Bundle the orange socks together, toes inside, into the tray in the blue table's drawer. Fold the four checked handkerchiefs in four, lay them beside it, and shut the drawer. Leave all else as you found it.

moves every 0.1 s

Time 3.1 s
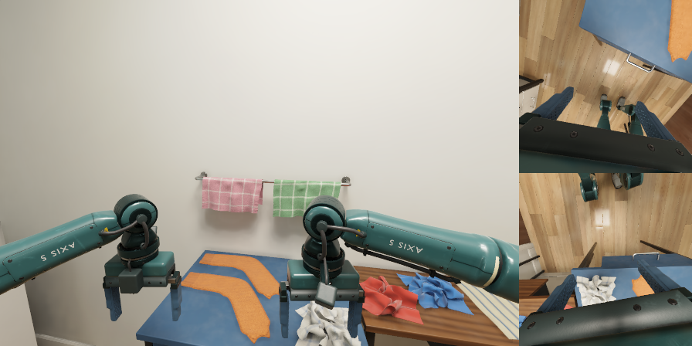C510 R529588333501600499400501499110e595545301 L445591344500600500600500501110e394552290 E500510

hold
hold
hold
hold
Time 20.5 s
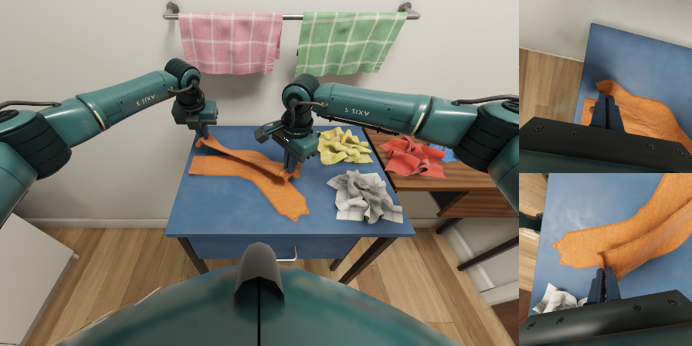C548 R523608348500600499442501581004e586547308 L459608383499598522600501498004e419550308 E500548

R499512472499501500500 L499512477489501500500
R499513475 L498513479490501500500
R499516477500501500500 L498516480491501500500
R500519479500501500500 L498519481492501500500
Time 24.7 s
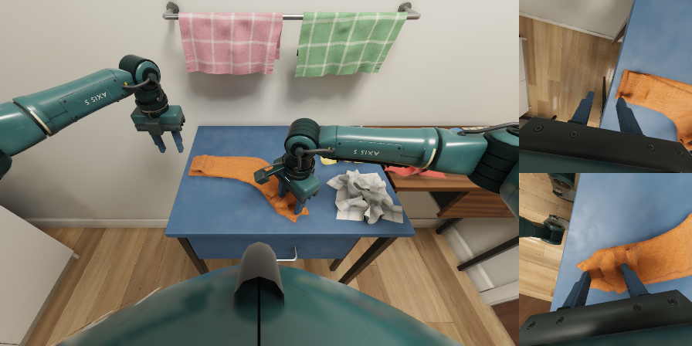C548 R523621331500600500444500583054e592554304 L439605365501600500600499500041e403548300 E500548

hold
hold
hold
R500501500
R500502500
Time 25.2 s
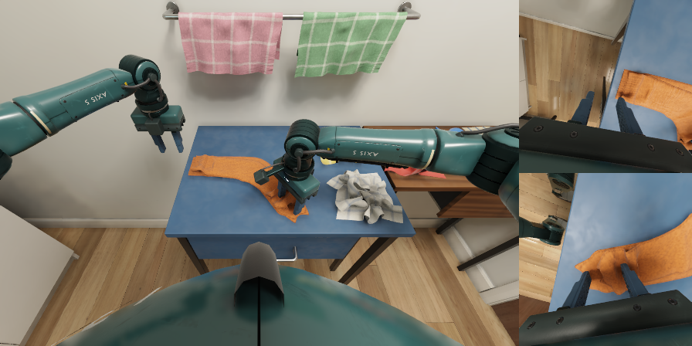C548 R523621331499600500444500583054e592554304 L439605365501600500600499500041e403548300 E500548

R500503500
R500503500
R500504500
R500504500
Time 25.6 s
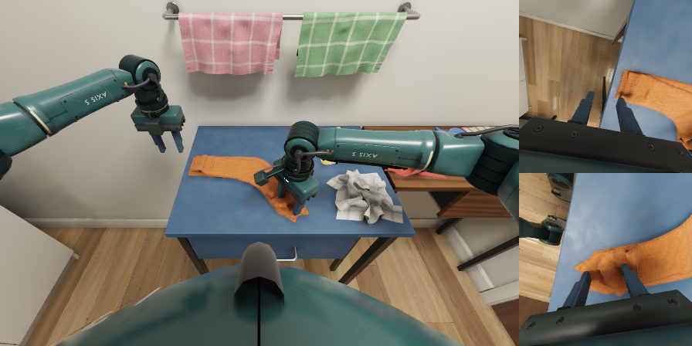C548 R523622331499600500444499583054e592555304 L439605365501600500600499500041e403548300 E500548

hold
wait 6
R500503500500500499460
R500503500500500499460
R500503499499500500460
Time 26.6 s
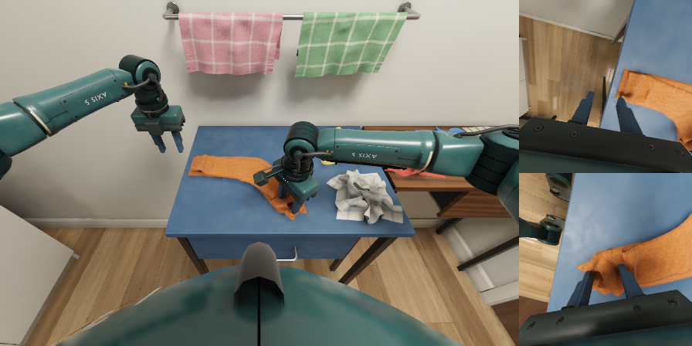C548 R523622332500600502444498583041e592554304 L439605365501600500600499500041e403548300 E500548

R501503498499500500490
R501504498499500500490
R501504499499500499490
R501503499499500499490
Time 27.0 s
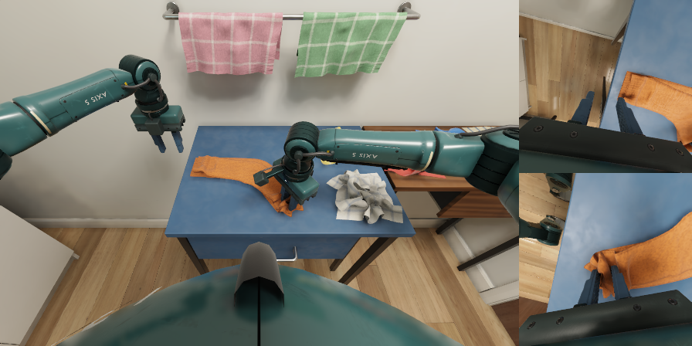C548 R522622332499600501444498583021e592555304 L439605365501600500600499500041e403548300 E500548

R501504499499500499490
R501504499499500500492
R502504499499500500494
R502504498
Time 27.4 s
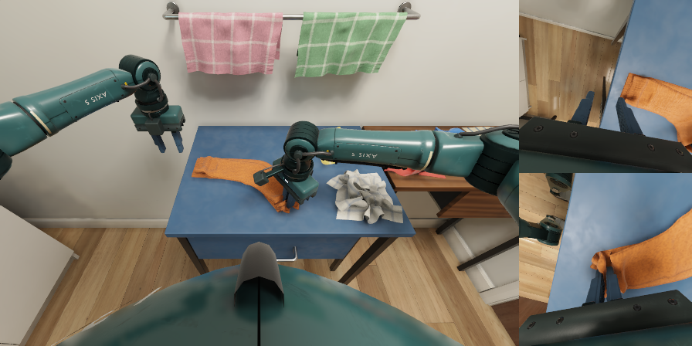C548 R522622332499600501444498583006e592555304 L439605365501600500600499500041e403548300 E500548

hold
hold
hold
R501503499499500499490
hold
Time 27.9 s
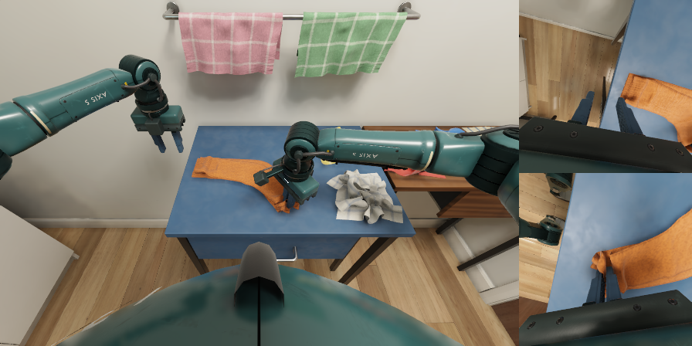C548 R522622332499600501444498583005e592555304 L439605365501600500600499500041e403548300 E500548

R501504499
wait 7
R500499500
R501496500
R500491501499500499500
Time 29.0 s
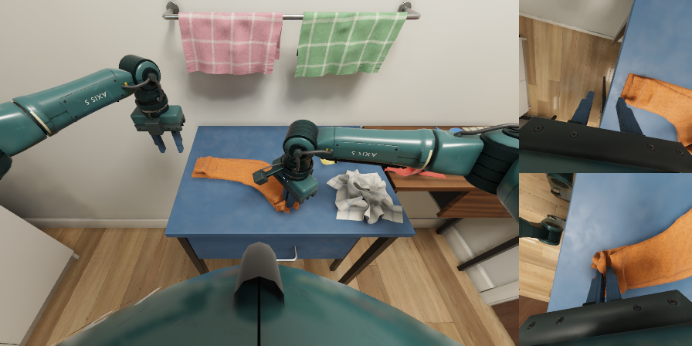C548 R522621332500600501444499583005e592554305 L439605365501600500600499500041e403548300 E500548

R498486503499500499500
R494481507
R492479510499500500500
R490478513499499500500
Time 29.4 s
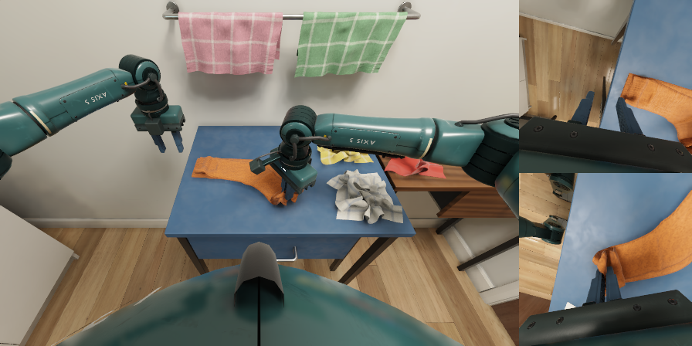C548 R521614334500600500444500583005e589551306 L439605365501600500600499500041e403548300 E500548

R488481514
R487486516500499500500
R486492518501498500500
R486498519
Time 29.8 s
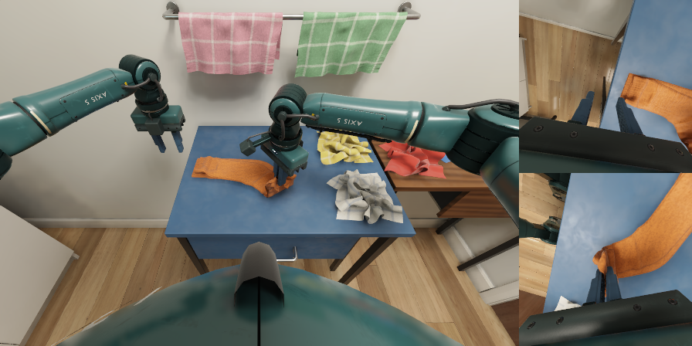C548 R515608341500600499442501582005e583548309 L439605365501600500600499500041e403548300 E500548

R485501520500498500500
R484503521500497500500
R484504521
R485507520501498500500
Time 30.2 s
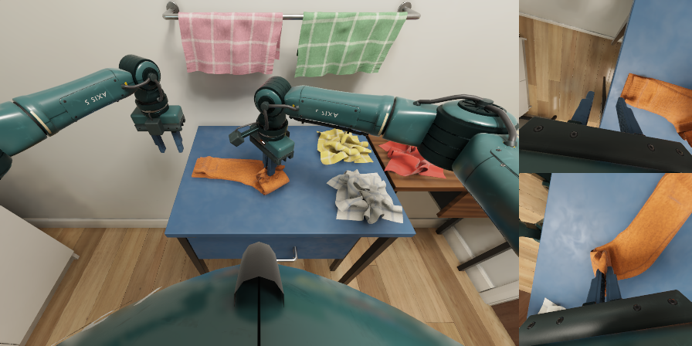C548 R509609349500600499440501580005e573548312 L439605365501600500600499500041e403548300 E500548

R486510518
R488514516500498500500
R489517515
R492518512
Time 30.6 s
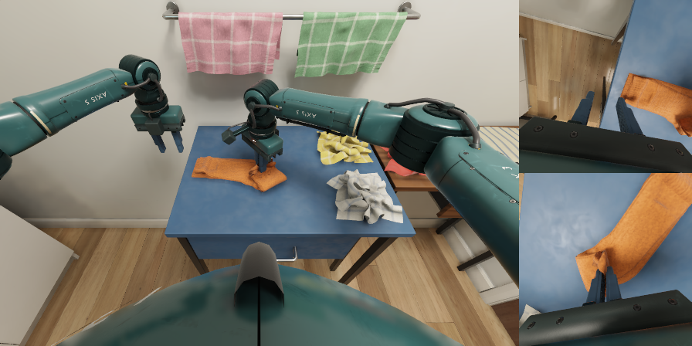C548 R504614356500600499438501579005e563551312 L439605365501600500600499500041e403548300 E500548

R494516508
R496512505
R498509502
R499505501
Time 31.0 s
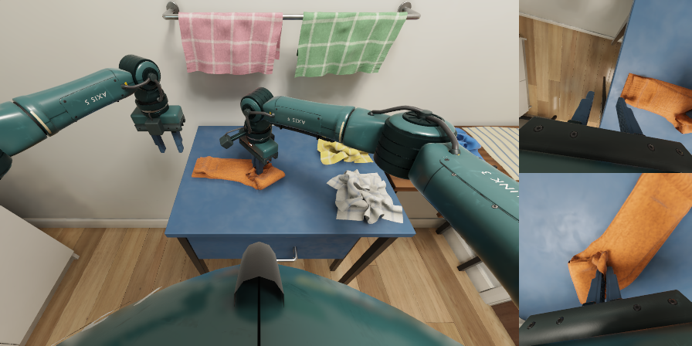C548 R502619359500600499438501579005e559553312 L439605365501600500600499500041e403548300 E500548

hold
hold
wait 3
R500499500500500500517
R500498500501500500500
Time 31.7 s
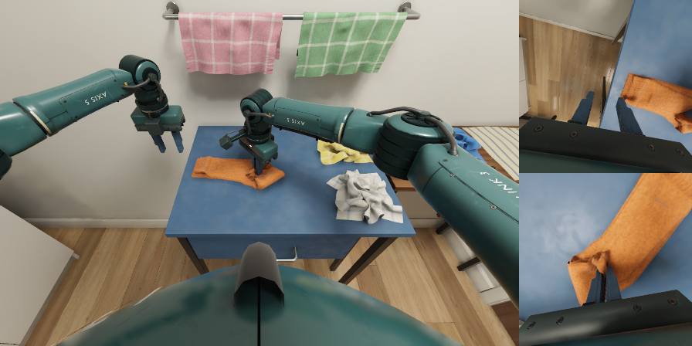C548 R502620359500600499438501579009e559553312 L439605365501600500600499500041e403548300 E500548

R500497500
R500497500
R500498500
R500499500
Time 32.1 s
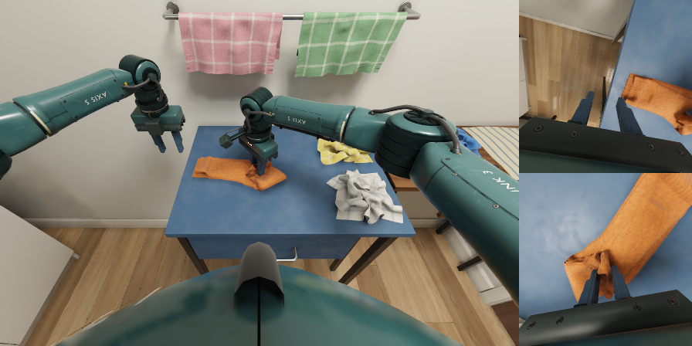C548 R502619359500600500438500579022e559553312 L439605365501600500600499500041e403548300 E500548

hold
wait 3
R500495500
R501490500500500501500
R501485499
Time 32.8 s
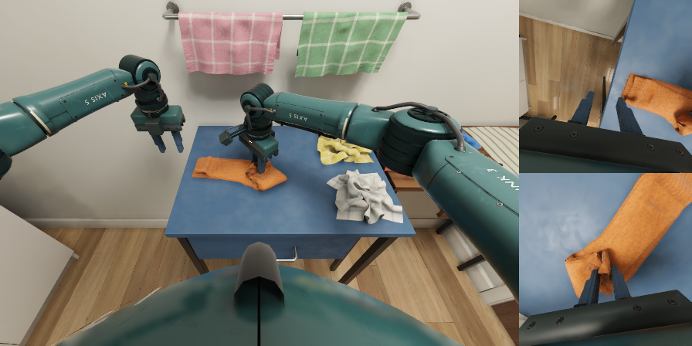C548 R502616359500600500438500579022e560552312 L439605365501600500600499500041e403548300 E500548

R503483497
R505487494
R509493490
R513498484500500500500
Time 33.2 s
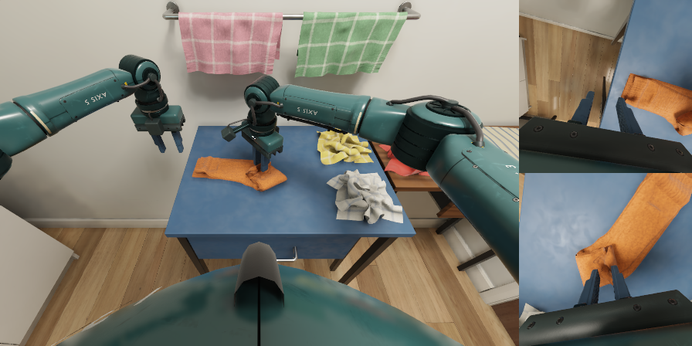C548 R505611356499600500438499579022e565549313 L439605365501600500600499500041e403548300 E500548

R514499481
R513500483
R509500488
R505501494
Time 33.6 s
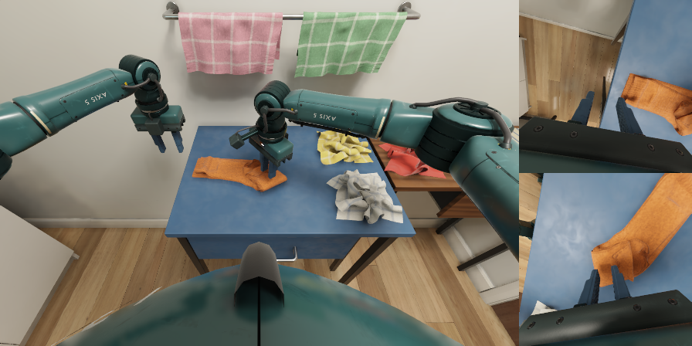C548 R509611349499600501438499579022e574549311 L439605365501600500600499500041e403548300 E500548

hold
hold
R500500500
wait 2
R502502500500501500518
R505505501
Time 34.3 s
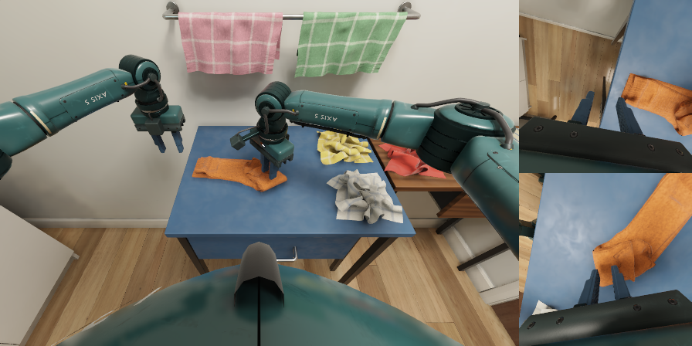C548 R510611349499600500439499579022e574549311 L439605365501600500600499500041e403548300 E500548

R508509501500502499500
R509512501500503499500
R506515500500503500500
R502516500
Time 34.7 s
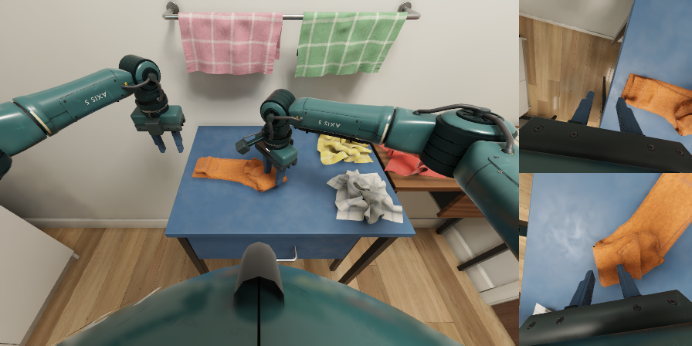C548 R513616349500600500441500581040e576551310 L439605365501600500600499500041e403548300 E500548

R500513500500501500500
R500509500500501500500
hold
hold
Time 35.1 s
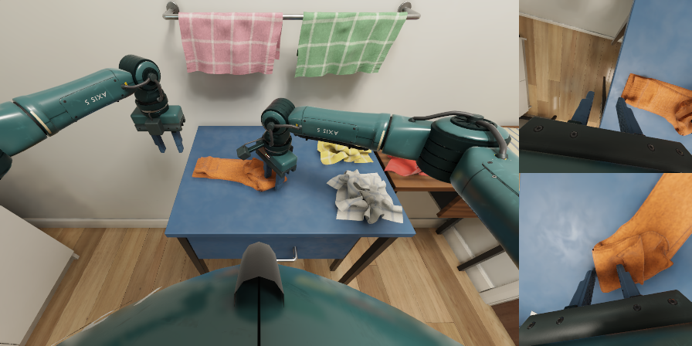C548 R513620349500600500442500582040e576553310 L439605365501600500600499500041e403548300 E500548

hold
R500501500
hold
R500502500
R500503500
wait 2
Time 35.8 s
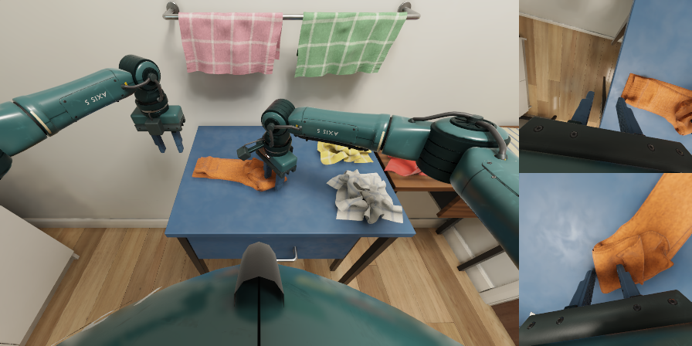C548 R513621350500600500442500582040e576554310 L439605365501600500600499500041e403548300 E500548

R500502500
hold
R500503500
hold
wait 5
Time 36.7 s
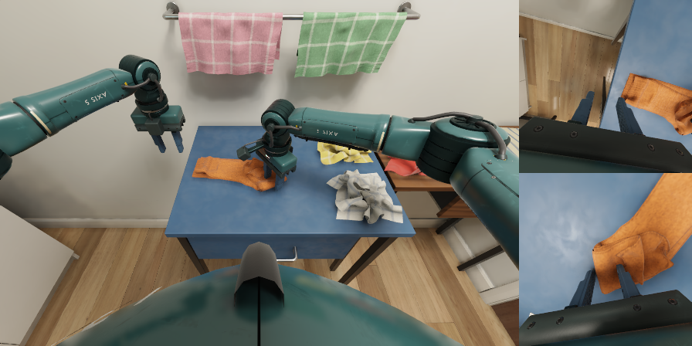C548 R513621350500600501442499582040e576554310 L439605365501600500600499500041e403548300 E500548

R501502500499500500460
hold
hold
R500503499
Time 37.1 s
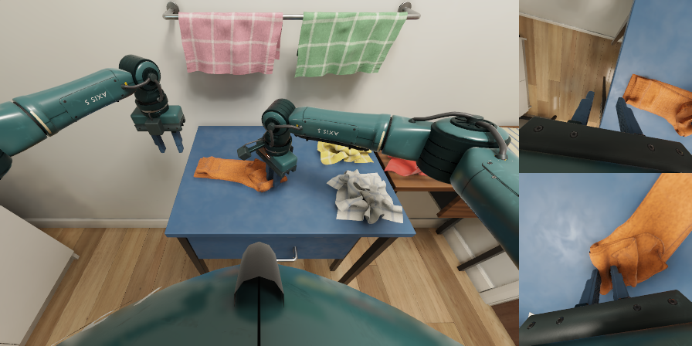C548 R513621350499600500442499582015e576554310 L439605365501600500600499500041e403548300 E500548

hold
hold
hold
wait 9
R501500499 L499500501
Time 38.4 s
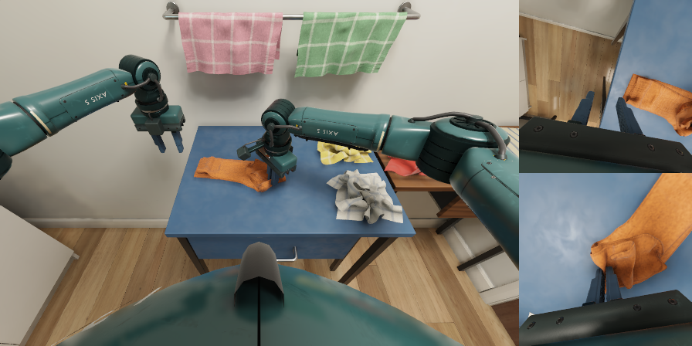C548 R513621350499600500442499582005e576554310 L439605365501600500600499500041e403548300 E500548

R500496500499500499500 L498500501
R499490501499499499500 L496500500
R497485503 L495500500
R496480504500497500500 L494500500
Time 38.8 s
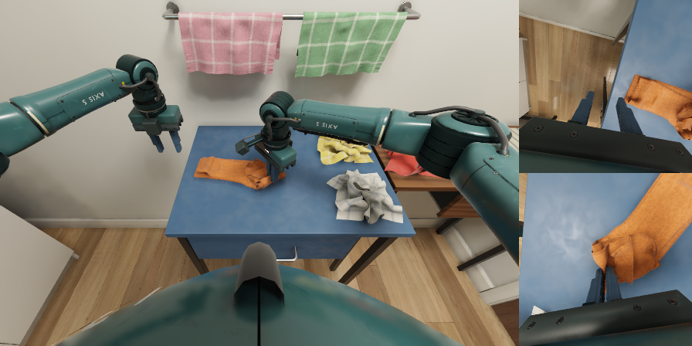C548 R512616350500600500441501581005e575552311 L438605366501600500600499500041e402548300 E500548

R494478505500496500500 L494500500
R491477508502494501500 L494501500
R488477510503492501500 L495501500
R486480511503490502500 L495500500
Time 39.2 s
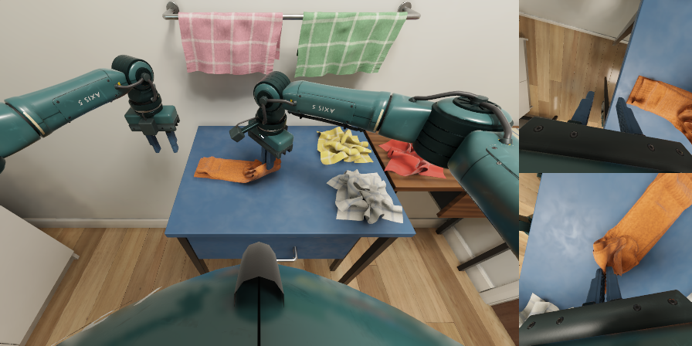C548 R508606354499600502433498575005e572547312 L435605365501600500600499500041e401548299 E500548

R484483511504490502500 L495500500
R482488511504489502500 L495500500
R480490511504488501500 L495500500
R477493511504487501500 L495500500
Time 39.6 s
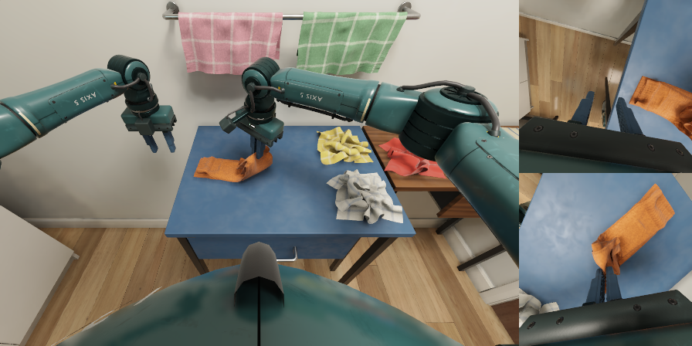C548 R500601358496600507422492562005e566544313 L433605365501600500600499500041e400548298 E500548

R476495510504487501500 L495500500
R476498508504487501500 L495500500
R475502505505487501500 L495500500
R476507503505486500500 L495500500
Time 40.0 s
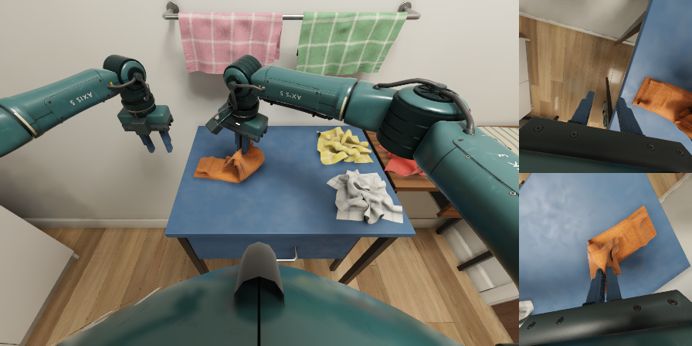C548 R490601361493599512412488546005e557544313 L431605365501600500600499500041e399548298 E500548

R476511503504486499500 L495500500
R477513502504487499500 L495500500
R479515501504487499500 L495501500
R483517500503488499500 L495500500
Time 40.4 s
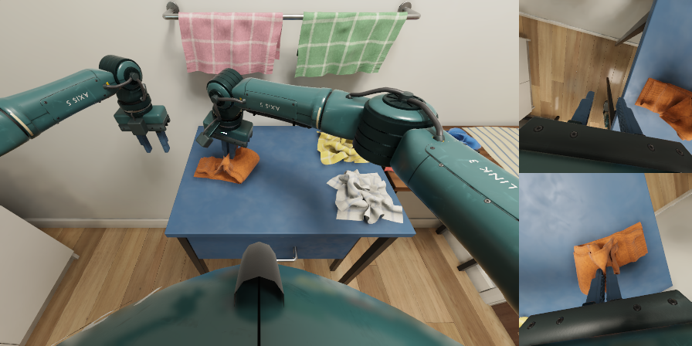C548 R481607362492598516405488528005e548546312 L429605365501600500600499500041e398548297 E500548

R486519500502489499500 L495500500
R489519500502491499500 L495500500
R492518500502492498500 L496500500
R494514500501494499500 L497500500
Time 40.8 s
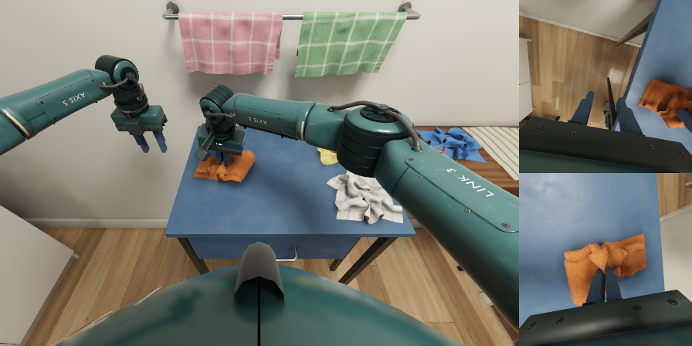C548 R477615362492598517402490515005e543550311 L427605365501600500600499500041e398548297 E500548

R496510499
R498505500500498500500 L499500500
hold
hold
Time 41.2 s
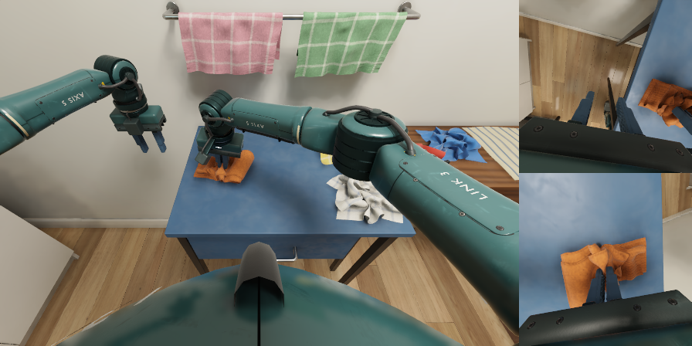C548 R476617362492598517401490513005e541551310 L427605365501600500600499500041e398548296 E500548

hold
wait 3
R501498499501500500515
R501497499
R501496499
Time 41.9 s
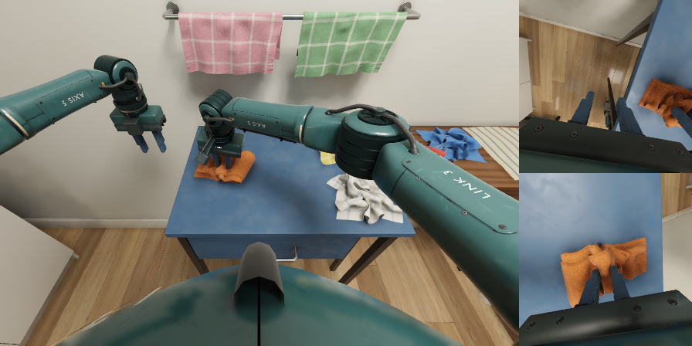C548 R476616362492598517401490513020e542551310 L427605365501600500600499500041e398548296 E500548

R500496499
hold
hold
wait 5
R501494499500501500500 L501500500500499500492
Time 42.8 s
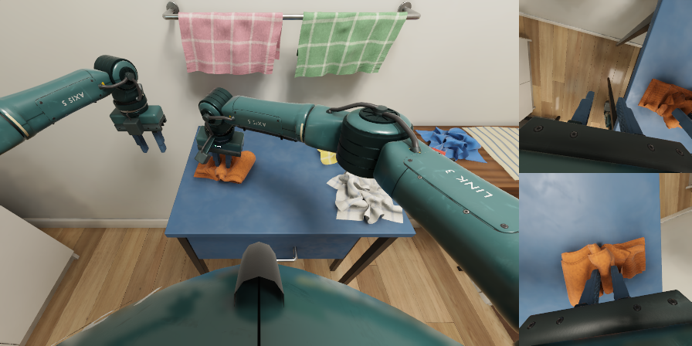C548 R476615362492598517401490513020e542550311 L427605365501600500600499500041e398548296 E500548

R501488498
R503480497499502500500 L503500500
R505477495498503500500 L505500500500500501500
R511479493497506500500 L508500500
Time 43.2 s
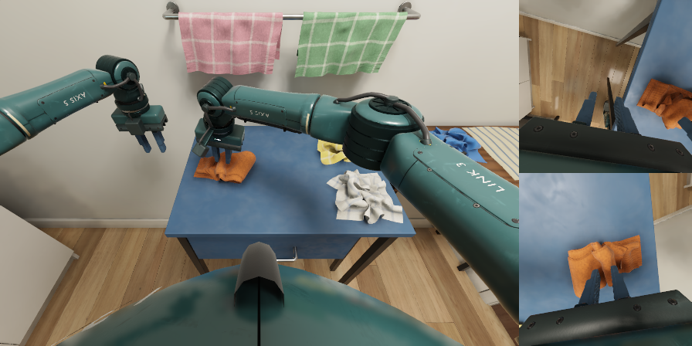C548 R477608360492598517402490516020e545546312 L428605365500600500600500501033e398548297 E500548

R517485490496508500500 L511501500
R528489489495510500500 L514502500
R536491487495512500500 L517503500
R542493486494513500500 L518504500
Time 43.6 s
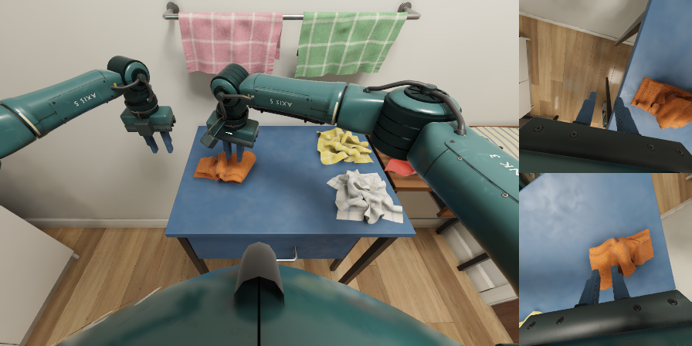C548 R488602356494599512405491530020e557544313 L434606366500600500600500501033e401548299 E500548

R544494485494514500500 L519504500
R544496486495514500500 L520504501
R543496486496514500500 L520504501
R540496486496514499500 L518504500
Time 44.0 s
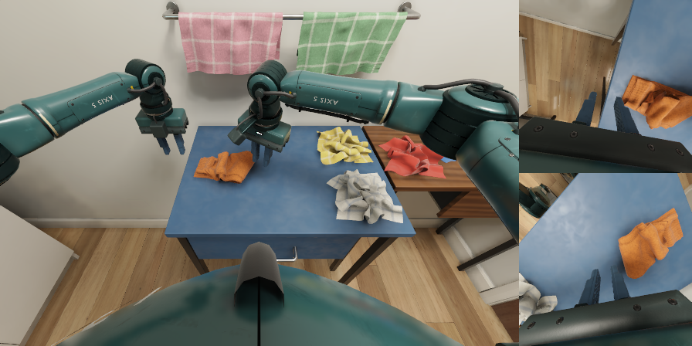C548 R506600349495600506413493549020e575543312 L442607366500600500600500501033e404549301 E500548

R538496486497514499500 L517504500
R537497486497514499500 L518504501
R538497486497514499500 L518504501
R538497486497514499500 L518504501
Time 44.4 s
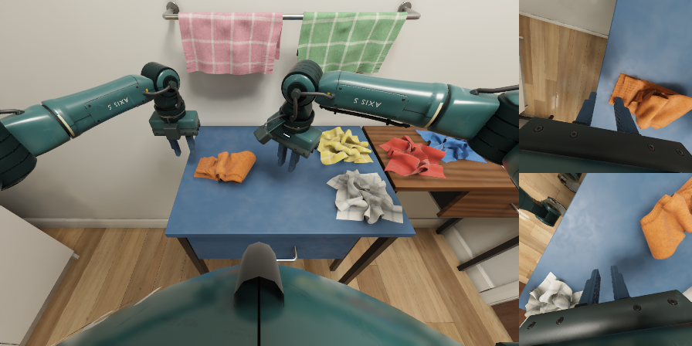C548 R522599343498600503425496566020e590542307 L449609366500600500600500501033e409550303 E500548

R537498486498514499500 L517504501
R533499487498513499500 L516504501
R528499489498511499500 L513503500
R520499492499508499500 L510502500
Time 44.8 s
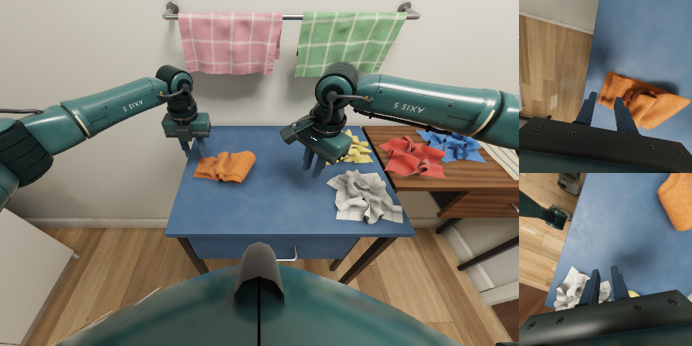C548 R536598338499600501438499579020e601542301 L456611366500600500600500501033e413551305 E500548

R514500494499506499500 L506502500
R507500497500503500500 L503501500
L501501500
hold
